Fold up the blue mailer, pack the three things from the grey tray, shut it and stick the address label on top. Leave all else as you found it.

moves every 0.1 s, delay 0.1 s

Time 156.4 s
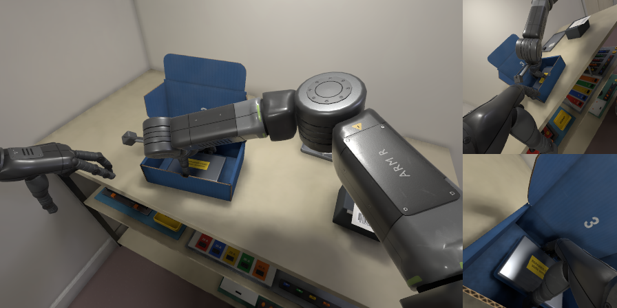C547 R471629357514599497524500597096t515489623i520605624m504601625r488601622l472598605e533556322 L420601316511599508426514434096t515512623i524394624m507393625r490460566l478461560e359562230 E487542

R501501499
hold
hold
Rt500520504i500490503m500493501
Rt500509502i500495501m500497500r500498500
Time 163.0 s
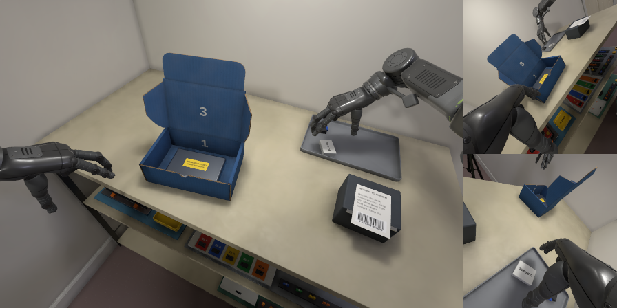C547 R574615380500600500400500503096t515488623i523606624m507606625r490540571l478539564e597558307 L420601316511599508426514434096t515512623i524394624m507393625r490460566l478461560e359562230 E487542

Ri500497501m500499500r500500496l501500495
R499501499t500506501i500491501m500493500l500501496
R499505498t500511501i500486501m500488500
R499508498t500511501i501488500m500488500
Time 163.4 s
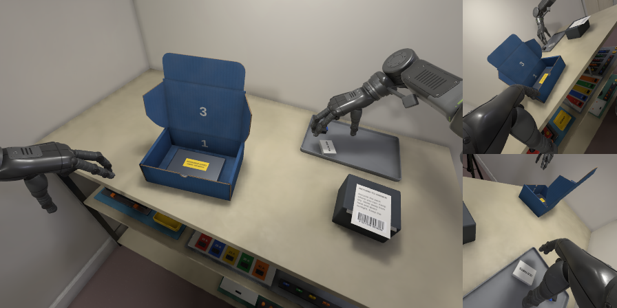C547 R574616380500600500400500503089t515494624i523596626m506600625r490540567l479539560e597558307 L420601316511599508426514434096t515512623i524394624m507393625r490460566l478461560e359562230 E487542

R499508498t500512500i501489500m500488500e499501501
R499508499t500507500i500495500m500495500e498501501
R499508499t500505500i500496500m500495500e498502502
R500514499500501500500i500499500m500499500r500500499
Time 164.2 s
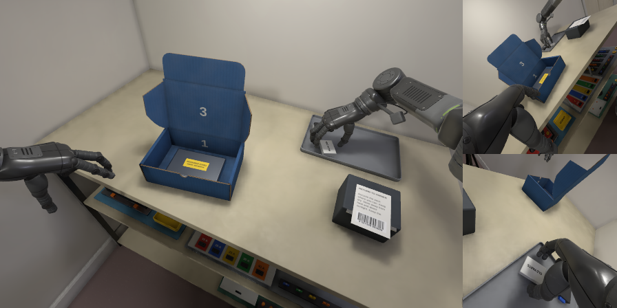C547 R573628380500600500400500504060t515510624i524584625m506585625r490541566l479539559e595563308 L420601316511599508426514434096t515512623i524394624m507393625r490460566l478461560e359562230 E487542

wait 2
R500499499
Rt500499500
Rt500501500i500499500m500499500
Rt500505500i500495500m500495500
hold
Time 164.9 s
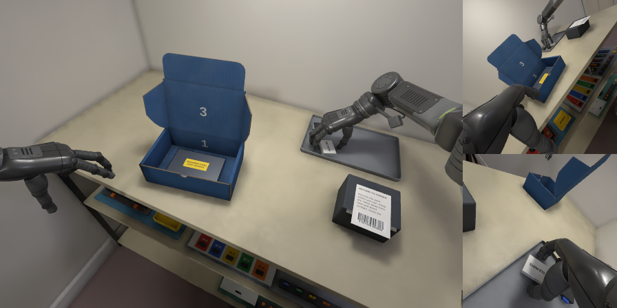C547 R573629380500600500400500504059t515510624i524584625m506584625r490540566l478539560e595564308 L420601316511599508426514434096t515512623i524394624m507393625r490460566l478461560e359562230 E487542

Rt500505500i500495500m500495500
Rt500504500i500495500m500495500
Rt500504500i500495500m500495500
Rt500504500i500495500m500495500
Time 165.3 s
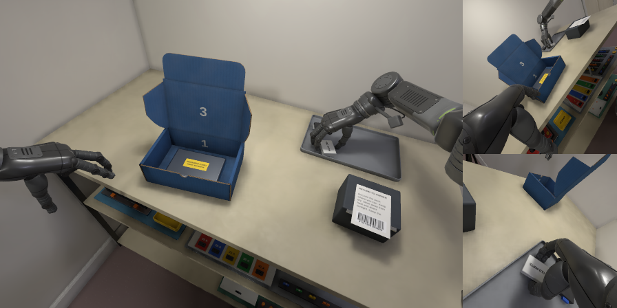C547 R573629380500600500400500504048t515515624i524578626m506578625r490540566l478539560e595564308 L420601316511599508426514434096t515512623i524394624m507393625r490460566l478461560e359562230 E487542

Rt500504500i500495500m500495500
Rt500504500i500495500m500495500
Rt500504500i500495500m500495500
Rt500504500i500494500m500495500
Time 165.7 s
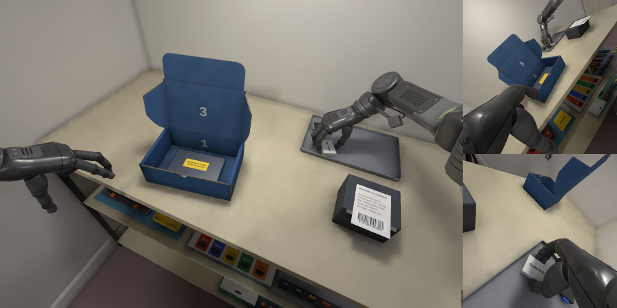C547 R573629380500600500400500504038t515519625i524572626m506572625r490540566l478539560e595564308 L420601316511599508426514434096t515512623i524394624m507393625r490460566l478461560e359562230 E487542

Rt499500500i500497500m500501500
Rt500505499m500499499r500500499l501500499
Rt500511498i499496499m500496499r500500497l501500497
R500499499t501515497i499494498m500494498
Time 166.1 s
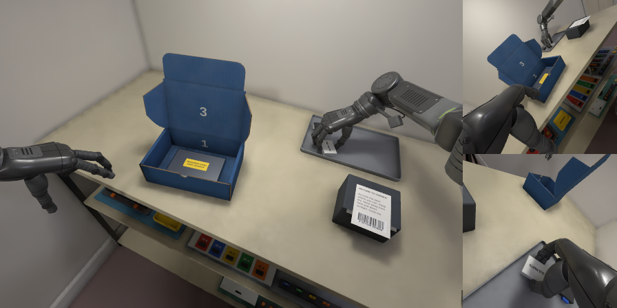C547 R573629380500600500400500504037t515519625i524571626m506572625r490540566l479539559e595564308 L420601316511599508426514434096t515512623i524394624m507393625r490460566l478461560e359562230 E487542

R500494499m500494498r500500497l501500497
R500487499t501514497i499492498m500493498r500500497l501500497
R500469499
R499450498r500500497l500500498e509477494
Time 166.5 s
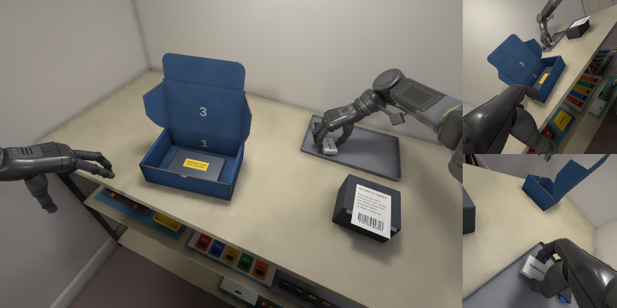C547 R573624379500600500400500504035t515521624i524571625m506571625r490540561l479539555e596562307 L420601316511599508426514434096t515512623i524394624m507393625r490460566l478461560e359562230 E487542

R490446491500503500500r500500497l500500498e518472487
R477456480500507500500e527475478
R465472470500510500500t502514498r500501497l500501498
R457486464500513500500
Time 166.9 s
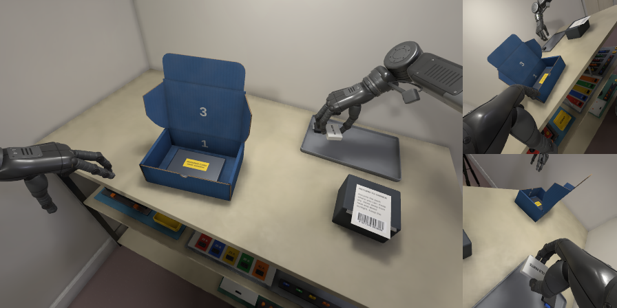C547 R566607373501600500401501512035t515520624i524571625m506571625r490540558l479540553e606552299 L420601316511599508426514434096t515512623i524394624m507393625r490460566l478461560e359562230 E487542

R451495459500515501500
R449498458500515501500
R449498457500515501500t501514497i499493499r499501499l500501499e513494483
R449499457500515501500e507492490
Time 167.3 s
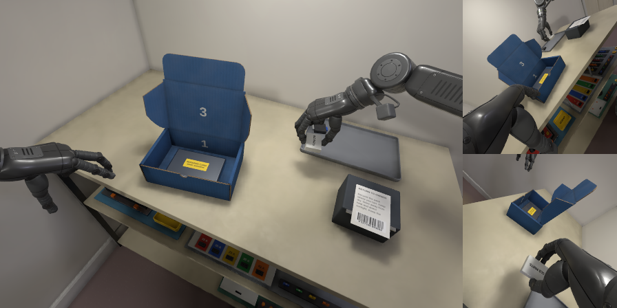C547 R546606357501600501405501532035t516520625i524571625m506571625r490541557l478541552e614550290 L420601316511599508426514434096t515512623i524394624m507393625r490460566l478461560e359562230 E487542

R449499457500515501500
R450499457499515501500r500502499
R448498459499516501500
R447498464499516500500
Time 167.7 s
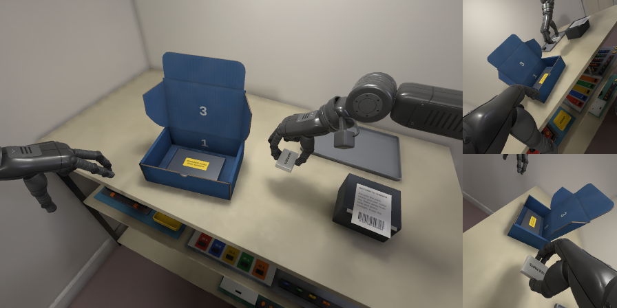C547 R526605341500600501414500552035t516521624i524571626m506571625r490543556l478541551e614547290 L420600316511599508426514434096t515512623i524394624m507393625r490460566l478461560e359562230 E487542

R443499474500515500500
R439499490500513501500e453485543
R437499505500512501500
R438499516500511501500
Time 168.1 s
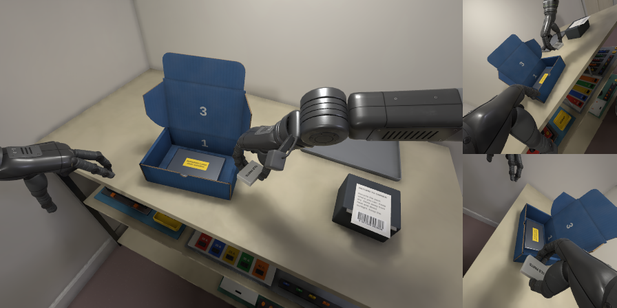C547 R505605335500600500424500565035t516521624i524571626m506571625r490543556l478541551e603543302 L420601316511599508426514434096t515512623i524394624m507393625r490460566l478461560e359562230 E487542

R439499520500510501500
R440499521500509501500e435496529
R441498520500509500500
R441498520501509500500
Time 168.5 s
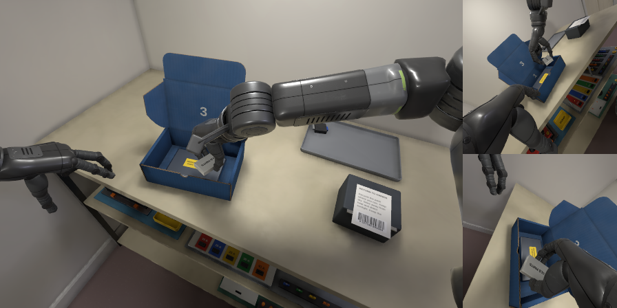C547 R480606342500600500433500574035t516521624i524571626m506571625r490543556l478541551e577540316 L420601316511599508426514434096t515512623i524394624m507393625r490460566l478461560e359562230 E487542

R450501527501508501500
R468507539500506501500e459510507
R486508539500504501500e477508503
R498504523e491504501
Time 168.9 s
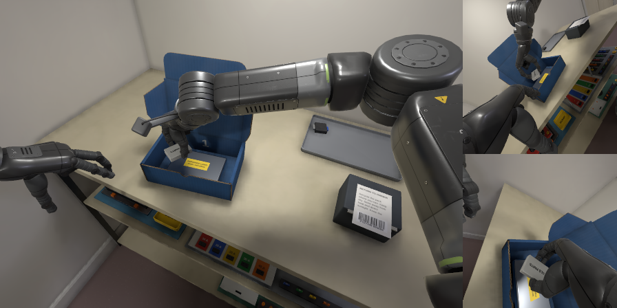C547 R462608356500600499441501581035t516521624i524571626m506571625r490543556l478541551e553543322 L420601316511599508426514434096t515512623i524394624m507393625r490460566l478461560e360562230 E487542

Re498503501
hold
R502498500501500500500
hold
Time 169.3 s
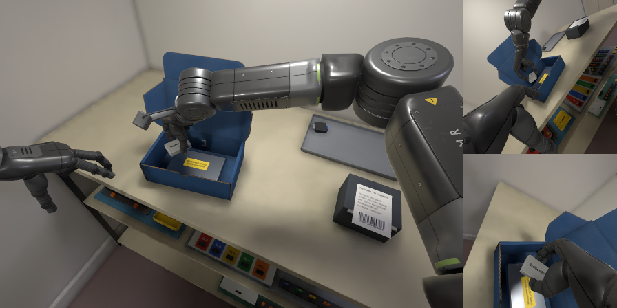C547 R462608358500600500441500581035t516521624i524571626m506571625r490543556l478541551e553543322 L420600316511599508426514434096t515512623i524394624m507393625r490460566l478461560e359562230 E487542

hold
R501513500
R501526500
R501534500
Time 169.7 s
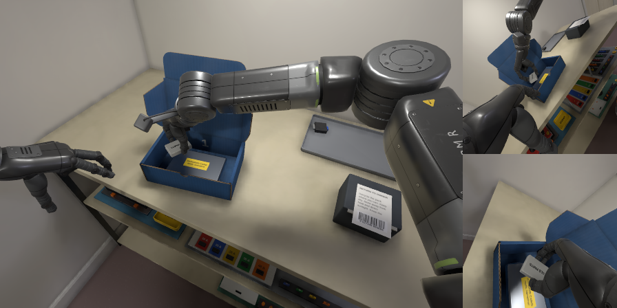C547 R462613358500600500441500581035t516521624i524571626m506571625r490543556l478541551e552546323 L420600316511599508426514434096t515512623i524394624m507393625r490460566l478461560e359562230 E487542

R501531500
R501523499e494512501
R501513499
R501504499
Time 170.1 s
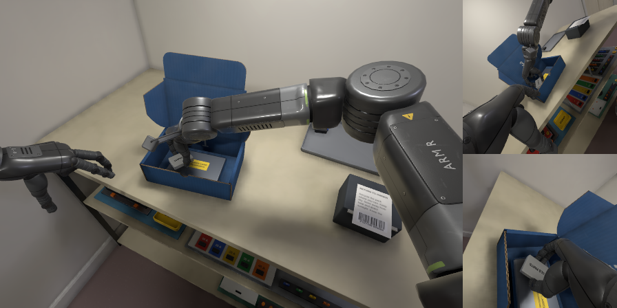C547 R461623358500600500441500581035t516521624i524571626m506571625r490543556l478541551e551552323 L420601316511599508426514434096t515512623i524394624m507393625r490460566l478461560e359562230 E487542

hold
R501499500
hold
Rt500514497
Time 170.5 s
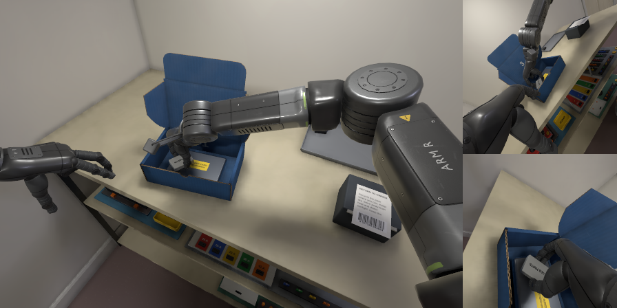C547 R462624359500600500441500581035t516521624i524571626m506571625r490543556l478541551e551552323 L420601316511599508426514434096t515512623i524394624m507393625r490460566l478461560e359562230 E487542

hold
hold
R502498499
hold
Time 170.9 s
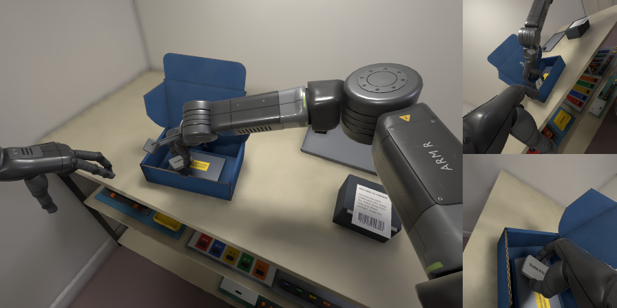C547 R462624359500600500441500581035t515521624i524571626m506571625r490543556l478541551e551552323 L420601316511599508426514434096t515512623i524394624m507393625r490460566l478461560e359562230 E487542

R502498499
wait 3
Rt500508499i500496499m500496499
Rt500501500i500499500m500499500
Rt500499500i500501500m500501500
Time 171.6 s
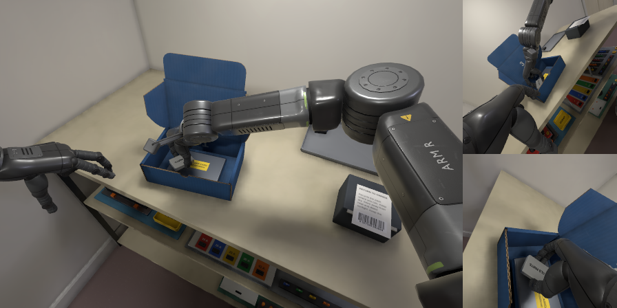C547 R462624358500600500441500581035t515520624i524571626m506571625r490543556l478541551e551552323 L420601316511599508426514434096t515512623i524394624m507393625r490460566l478461560e359562230 E487542

Rt500499500i500502500m500502500
Rt500499500i500502500m500502500
Rt500498500i500503500m500503500
Rt500493500i500508500m500507500r500498502l500499501
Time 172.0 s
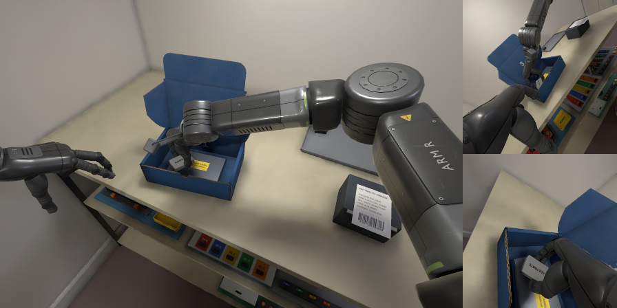C547 R462624358500600500441500581040t515518625i524573626m506573625r490543556l478541551e551552323 L420601316511599508426514434096t515512623i524394624m507393625r490460566l478461560e359562230 E487542

Rt500490500i500511500m500511500r500499504l500499503
Rt500493500r500498507l501497504
Rl501499505
Rr500500504
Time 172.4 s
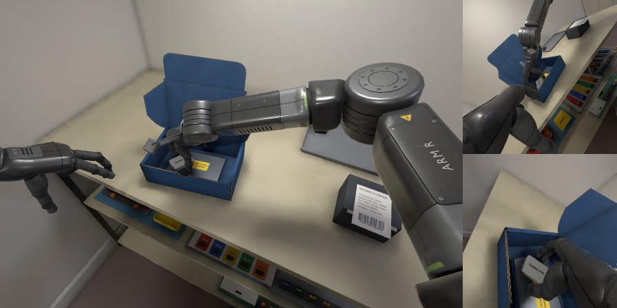C547 R462624358500600500441500581059t515510625i524584626m507584625r490541561l478539554e551552323 L420601316511599508426514434096t515512623i524394624m507393625r490460566l478461560e359562230 E487542

Rr500500502l500500502
R501493499r500500502l500500502
R501476499
R501460493r500500502l501500502
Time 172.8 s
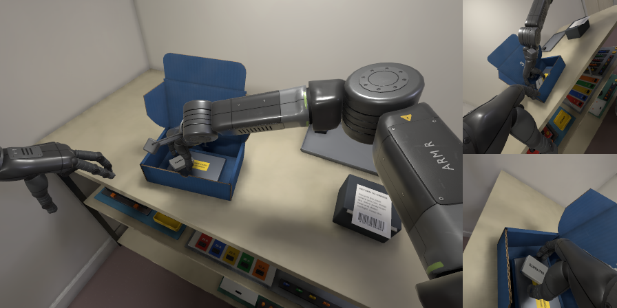C547 R462622358500600500441500581060t515509625i524584626m507585625r490541564l478539558e552550323 L420601316511599508426514434096t515512623i524394624m507393625r490460566l478461560e359562230 E487542

R499454478r500499501e503472497
R506462467500502500500e508473496
R527476466500504500500e526479494
R549489472499506500500e543490492
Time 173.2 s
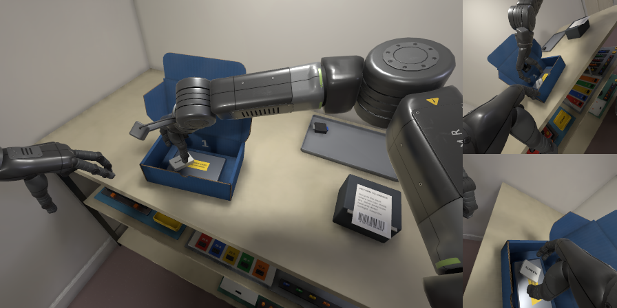C547 R463606349500600501443499582060t515509625i524584626m506585625r490540566l479539559e558540321 L420601316511599508426514434096t515512623i524394624m507393625r490460566l478461560e359562230 E487542

R561496476499508500500e553495489
R563499478499508500500e554497485
R562499479500508500500e554499481
R562498479500508499500e554500477
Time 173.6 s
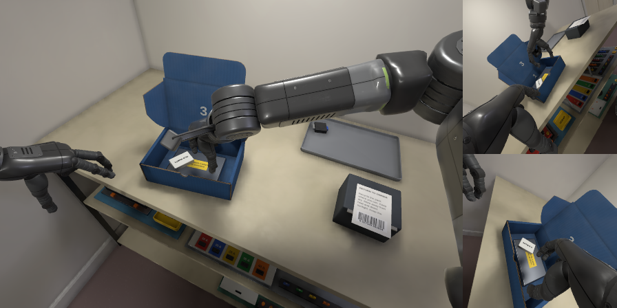C547 R486604340499600501451499587060t515509625i524584626m506585625r490540566l479539559e579539315 L420601316511599508426514434096t515512623i524394624m507393625r490460566l478461560e359562230 E487542

R563500480499508499500e555504472
R563499488499509499500e556506468
R561499505499510500500e550509466
R557501522499511500500e541511469
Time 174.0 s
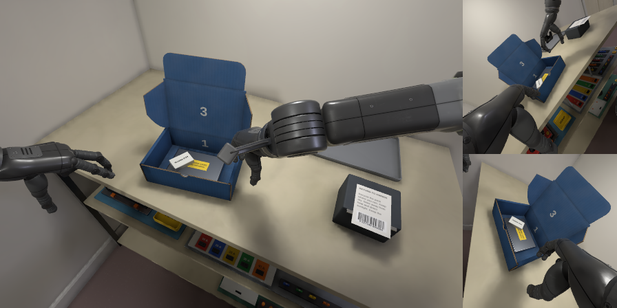C547 R511604334500600501462499593060t515509625i524584626m506585625r490540566l479539559e601541303 L420601316511599508426514434096t515512623i524394624m507393625r490460566l478461560e359562230 E487542

R549501538500511500500e527507475
R544501546500511499500
R542500549500511499500
R542501549500511500500
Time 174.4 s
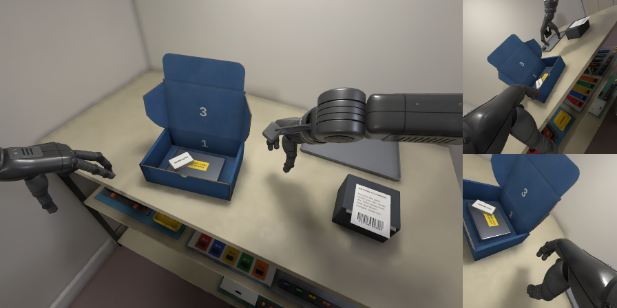C547 R530605350500600500477500597060t515509625i524584626m506585625r490540566l479539559e609544295 L420601316511599508426514434096t515512623i524394624m507393625r490460566l478461560e359562230 E487542

R542500549501511500500
R542500549501511500500e500500501
R541500548500511499500
R541500548500512500500
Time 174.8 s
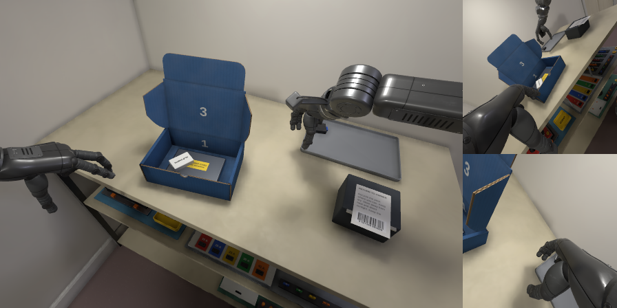C547 R545605367500600500490500600060t515509625i524584626m506585625r490540566l479539559e610545295 L420601316511599508426514434096t515512623i524394624m507393625r490460566l478461560e359562230 E487542

R541500549501512500500
R542500549501511500500
R542500549501511499500e482501518
R539506545501511499500e480504519
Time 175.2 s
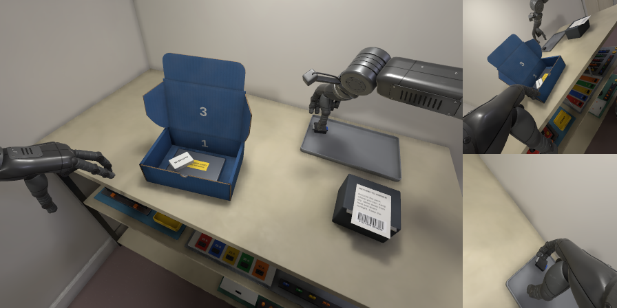C547 R564606390499600499508501600060t515509625i524584626m506585625r490540566l479539559e604546301 L420601316511599508426514434096t515512623i524394624m507393625r490460566l478461560e359562230 E487542

R529521535501508500500e481508517
R519529522501505500500e485512514
R510519511e491510509
R502505503501501499500
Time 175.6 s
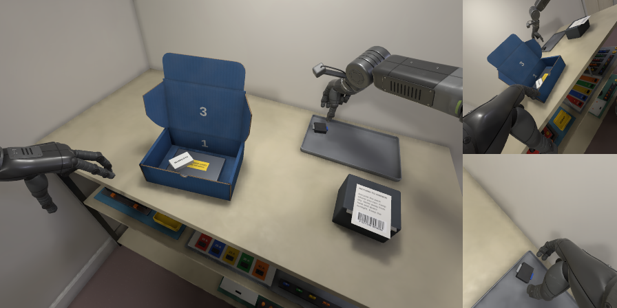C547 R575613402499600499517501598060t515509625i524584626m506585625r490540566l479539559e599549305 L420601316511599508426514434096t515512623i524394624m507393625r490460566l478461560e359562230 E487542

hold
R499499498
hold
hold
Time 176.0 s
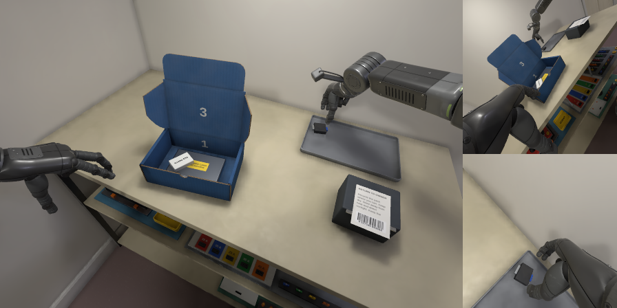C547 R575615403500600500518500598060t515509625i524584626m506585625r490540566l479539559e598550307 L420601316511599508426514434096t515512623i524394624m507393625r490460566l478461560e359562230 E487542

R499499499
hold
R499499499
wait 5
R499510498t500498500i500502500m500502500
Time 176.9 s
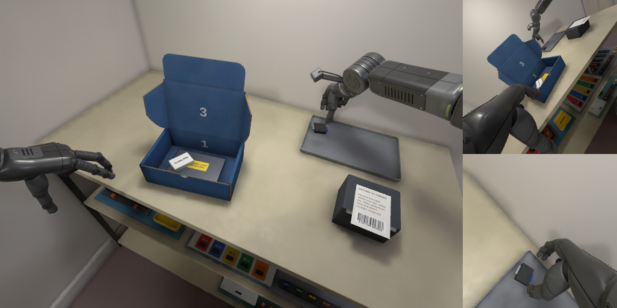C547 R575615403500600500518500598060t515509625i524584626m506585625r490540566l479539559e598550306 L420601316511599508426514434096t515512623i524394624m507393625r490460566l478461560e359562230 E487542

R498522498
R499529498500499500500
R499528499
R500522499
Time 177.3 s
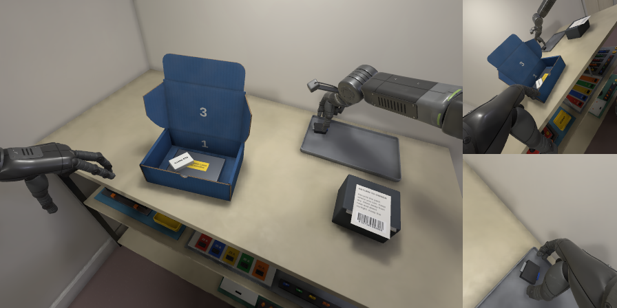C547 R574625403500600500518500598064t515507625i524586626m507586625r490540566l479539559e597555307 L420601316511599508426514434096t515512623i524394624m507393625r490460566l478461560e359562230 E487542

R500514499
R500506499
hold
hold
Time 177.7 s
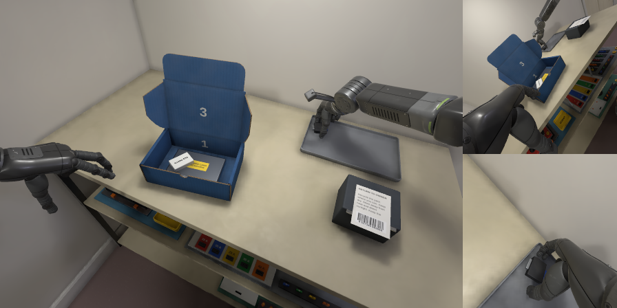C547 R574630403500600500518500598064t515507625i524586626m506586625r490540566l479539559e596557308 L420601316511599508426514434096t515512623i524394624m507393625r490460566l478461560e359562230 E487542

hold
Rt500504500i500496500m500495500
hold
Rt500504500i500496500m500495500
Rt500504500i500495500m500495500
Rt500504500m500495500
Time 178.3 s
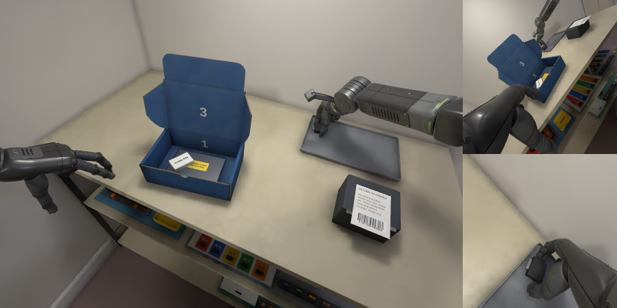C547 R574629403500600500518500598057t515511625i524583626m506582625r490540566l479539559e596557308 L420601316511599508426514434096t515512623i524394624m507393625r490460566l478461560e359562230 E487542

Rt500504500i500495500m500495500
Rt500504500i500495500m500495500
Rt500504500i500494500m500495500
Rt500504500i500494500m500495500
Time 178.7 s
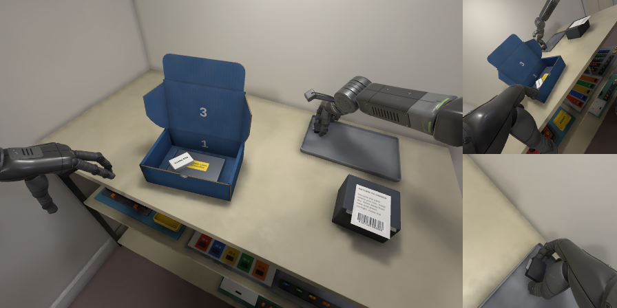C547 R574629403500600500518500598045t515515625i524576626m506575625r490540566l479539559e596557308 L420601316511599508426514434096t515512623i524394624m507393625r490460566l478461560e359562230 E487542

Rt500505500i500494500m500495500
Rt500501500i500498500m500499500
Rt500506499i499497499m500498499
Rt501512498i499495498m500496498r500500497l500500498
Rt501515497i499494498m500494498
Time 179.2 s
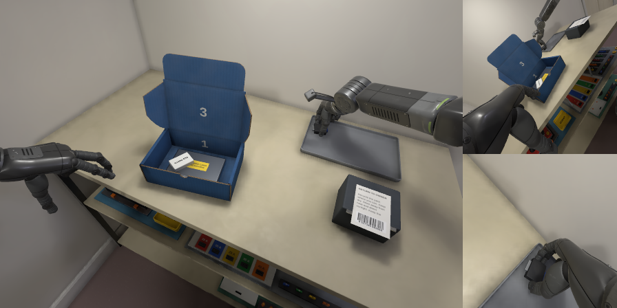C547 R574629403500600500518500598041t515516625i524572626m506572626r490540566l479539559e596557308 L420601316511599508426514434096t515512623i524394624m507393625r490460566l478461560e359562230 E487542

R500495499r500500497l501500497
R500489499t501514498i499492499m499493498r500500497l501501497
R500473499r500500497e503488499
R500454499r500500497l500500498e505479496
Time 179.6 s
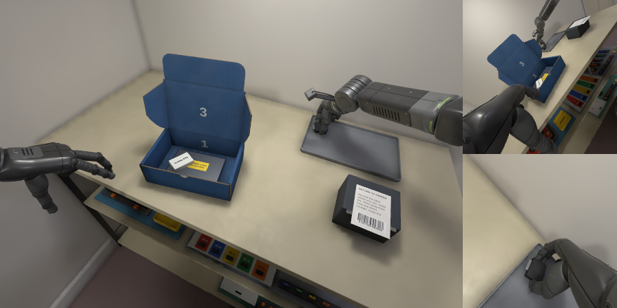C547 R574627403500600500518500598039t515518624i523572625m506572625r490540562l479540556e597554307 L420601316511599508426514434096t515512623i524394624m507393625r490460566l478461560e359562230 E487542

R493445492r500500497l500500498e509475491
R482452478500501500500
R472467465i500493499r500501498l500501498
R464483456
